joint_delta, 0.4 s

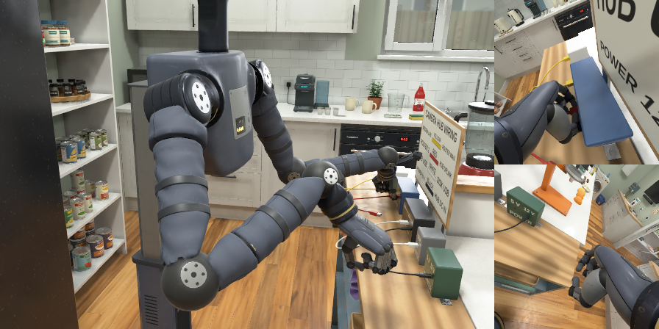R joints 21 38 -39 130 16 -92 51, 448 -166 138, 0 0 -100, 100 0 0, 4, tips 18 33 106, 18 61 108, 6 43 74, -10 40 66, -22 39 59. L joints 17 18 18 80 -25 -83 90, 505 560 33, 29 7 -95, 29 -96 1, 3, tips 13 -34 106, 18 -59 109, 7 -45 63, -10 -43 56, -22 -42 51. Torso joints 873. Base. Camera 452 -962 607, -30 91 -30, 95 32 1

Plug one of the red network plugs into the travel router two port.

R499501501502500500500499t501500500i499500501m500500500r500500500l500500499 L487498505521504496496497t508475483i506524481m500500500r500500500l500500500 B500500500
